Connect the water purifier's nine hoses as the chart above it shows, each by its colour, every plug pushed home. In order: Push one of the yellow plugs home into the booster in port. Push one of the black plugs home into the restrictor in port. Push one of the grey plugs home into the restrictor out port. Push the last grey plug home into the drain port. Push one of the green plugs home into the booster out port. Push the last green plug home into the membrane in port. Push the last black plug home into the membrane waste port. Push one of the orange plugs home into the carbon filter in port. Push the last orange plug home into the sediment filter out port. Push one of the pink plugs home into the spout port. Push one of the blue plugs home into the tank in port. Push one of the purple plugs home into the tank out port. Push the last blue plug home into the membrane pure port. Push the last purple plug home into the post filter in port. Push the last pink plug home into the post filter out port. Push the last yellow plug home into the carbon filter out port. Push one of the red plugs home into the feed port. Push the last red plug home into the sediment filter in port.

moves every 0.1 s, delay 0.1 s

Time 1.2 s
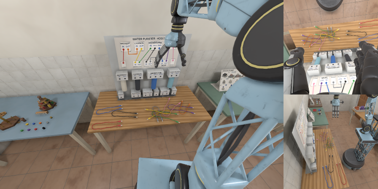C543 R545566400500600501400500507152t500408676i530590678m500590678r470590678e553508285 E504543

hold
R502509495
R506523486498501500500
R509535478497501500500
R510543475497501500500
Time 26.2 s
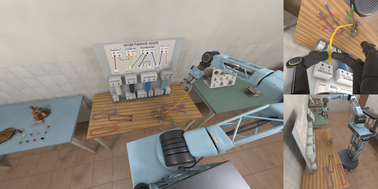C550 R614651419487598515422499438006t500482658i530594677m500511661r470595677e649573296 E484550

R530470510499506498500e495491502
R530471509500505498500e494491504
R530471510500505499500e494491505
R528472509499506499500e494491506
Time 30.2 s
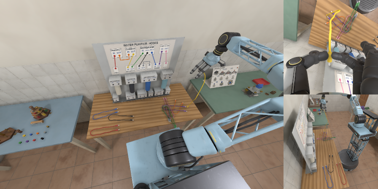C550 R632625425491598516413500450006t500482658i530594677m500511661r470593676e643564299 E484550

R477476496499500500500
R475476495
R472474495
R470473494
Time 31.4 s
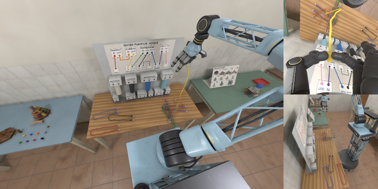C550 R585605418492598516411500455006t500482658i530595676m500511661r470595676e627542297 E484550

R439500492500503500500t500518488m500472481
R438499492500503501500
R438499492500503501500
R438499492500503501500
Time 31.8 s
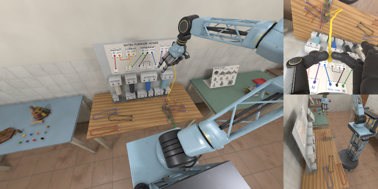C550 R554605414494598516408501460006t500482658i530595677m500511661r470595676e617534301 E484550

R438500492500503501500
R438500493500503501500e471485516
R438499492500503501500e469486517
R438499492500503501500
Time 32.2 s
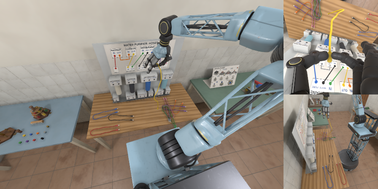C550 R527605411494598517406500465006t500482658i530595677m500511661r470595676e603525307 E484550

R438499492500503501500
R439499493500503500500
R443500493500503500500
R446500493500502501500
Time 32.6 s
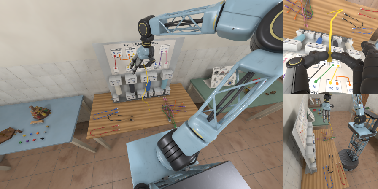C550 R500605408496598517405501470006t500482658i530595677m500511661r470595676e586519314 E484550

R450499493500502501500
R453499495500502501500e472497515
R454500495500502501500e478503521
R455500495500502501500e479505522
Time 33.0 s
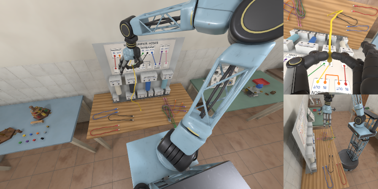C550 R478605405496598517404500473006t500482658i530595677m500511661r470595676e571516321 E484550

R456500494501502501500e475503519
R455500494501502500500e472502517
R455500494500503500500e470503517
R456500495e470504516
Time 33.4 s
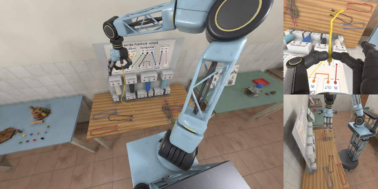C550 R458605403496598517403500477006t500482658i530595677m500511661r470595676e560517330 E484550

R457500495500502501500e471505516
R456501494501502501500e470507517
R455502494501502500500e468509517
R455504495500502500500e467511518
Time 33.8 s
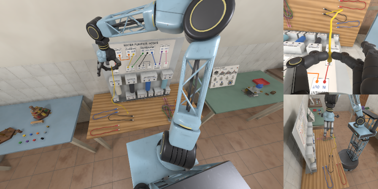C550 R439605401497598517402500481006t500482658i530595677m500511661r470595676e546520338 E484550

R455506496500503501500e466512518
R456509496501503501500e465513517
R454511496501502500500e462516517
R451514496501502500500e459518517
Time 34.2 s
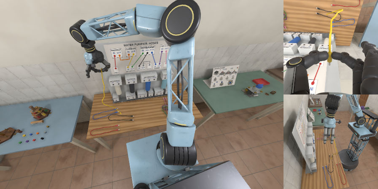C550 R419608399498598517401500485006t500482658i530595677m500511661r470595676e530526347 E484550

R449517497501503501500e457521516
R448521497501503501500
R451528496500503501500
R460541496
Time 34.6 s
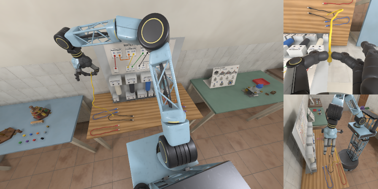C550 R400615398498598517401500489006t500482658i530595677m500511661r470595676e511535354 E484550

R474552498e475524514
R491558500501500501500e489520515
R506559502e501515515
R520557505501499501500e512510515
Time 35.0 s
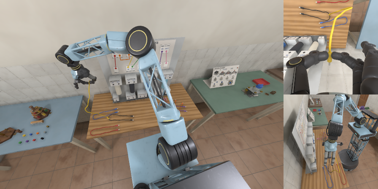C550 R388640397499598517400501491006t500482658i530595677m500511661r470595676e498546360 E484550

R530555507500498501500e518508514
R534553508500498501500e520507514
R534552508500498501500e519509514
R534552508e517511515
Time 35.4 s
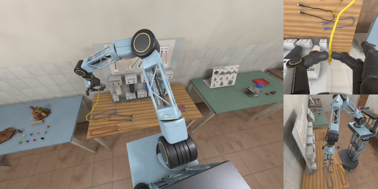C550 R399664400498598518401500489006t500482658i530595677m500511661r470595676e503550366 E484550

R534552508499498500500
R533551508
R535550509500499500500e514515514
R537545511500499500500
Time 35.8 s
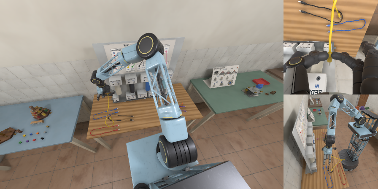C550 R414687404498598518401500487006t500482658i530595677m500511661r470595676e510556372 E484550

R540543513498498501500
R539544515
R536547515498499501500e519525519
R533549516497499501500
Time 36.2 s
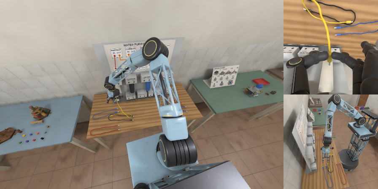C550 R430707410497599516401499485006t500482658i530595677m500511661r470595676e517563378 E484550

R533551516497499502500
R533550516498498503500e520531517
R533549515498499503500e522533517
R534549516499499503500e522535516
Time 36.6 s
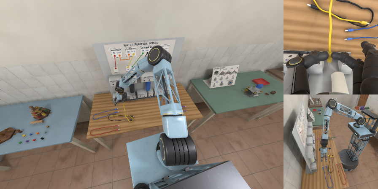C550 R445729417494599511402496483006t500482658i530595677m500511661r470595676e526576387 E484550

R532549518499500504500
R528546521500500504500
R520537524500500503500
R509524525
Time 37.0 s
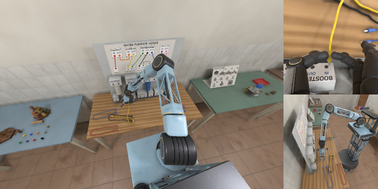C550 R458750426489599510402491482006t500482658i530595677m500511661r470595676e535592393 E484550

R500512522
R498504512501500501500e503510502
Ri500499500m500474482
Rt500515490i500497501m500479486r500497501
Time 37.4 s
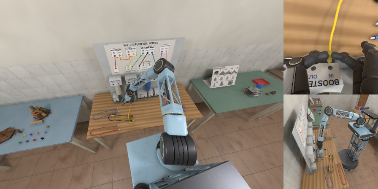C550 R459755433487599510402489482006t500482658i530595677m500511661r470595676e539601395 E484550

Rt500511492i500496502m500484490r500494502
Rt500509494i500497501m500487493r500496501
R500500501500500501500i500499500r500500501
R498501503499500503500i500502499r500503499
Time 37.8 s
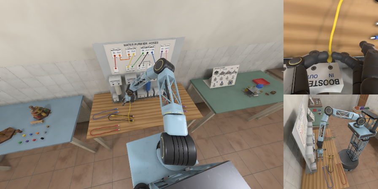C550 R459754433487599510402489482006t500482658i530591678m500511661r470590678e539601395 E484550

R497502506497500506500
R497502508496500508500
R497502508496500509500t500511493i500502499m500485491r500502499
R497502507497500508500t500513492m500482489
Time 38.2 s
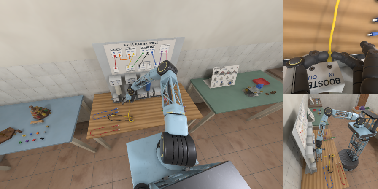C550 R457755436478597506404480483006t500482658i530593677m500511661r470593677e545606396 E484550

R498501505498500505500t500511493i500500499m500484491r500501500
R499500503499500503500t500509494i500499500m500487493
hold
Ri500501500
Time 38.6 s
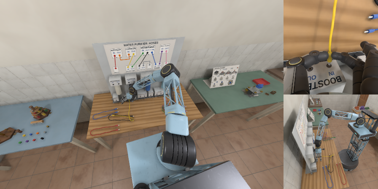C550 R457755438472596503405473484006t500482658i530593676m500511661r470594677e553613396 E484550

hold
R500500500500500499500
R500500500501499496500
R500500500501499492500
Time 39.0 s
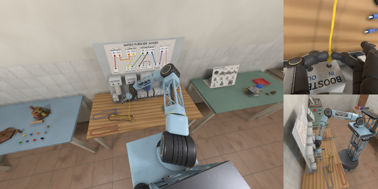C550 R457756438473596503405474484006t500482658i530594676m500511661r470594677e553613396 E484550

R499499499501499489500t500510493m500486492
R500499500502499487500t500512492m500483490
R500499500502498487500t500514491m500480488e466490499
R500500500502498487500t500515490m500478486
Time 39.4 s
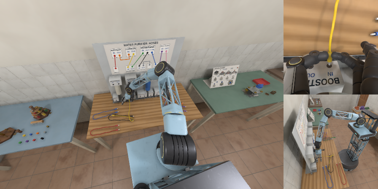C550 R457756437489599505402490481006t500482658i530594676m500511661r470594677e541608397 E484550

R500499501503498487500m500478485
R500499501502498488500
R499499500502499490500t500517488m500475483
R500500499501500492500t500515490i500499501m500479486r500499500
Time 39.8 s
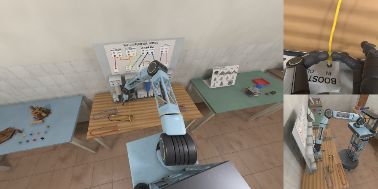C550 R457756438506600507403507479006t500482658i530594676m500511661r470594677e528605396 E484550

Rt500511492i500496502m500484490r500496501
Rt500509494i500497501m500487493r500497501
R501500500i500499500r500499500
Ri500502499r500502499
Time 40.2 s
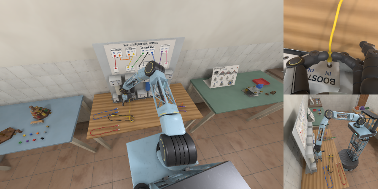C550 R457755437511599508403512479006t500482658i530591678m500511661r470591678e522605395 E484550

hold
R499501502500501502500
R498501503500503503500
R498501502500504504500e509504502
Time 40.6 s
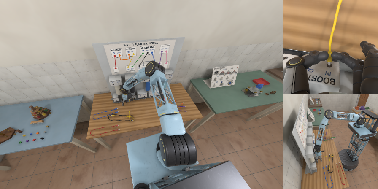C550 R457756438509599508403511480006t500482658i530593677m500511661r470593677e522605395 E484550

R498502502
R500504504
R499504505500500501500
R499504505
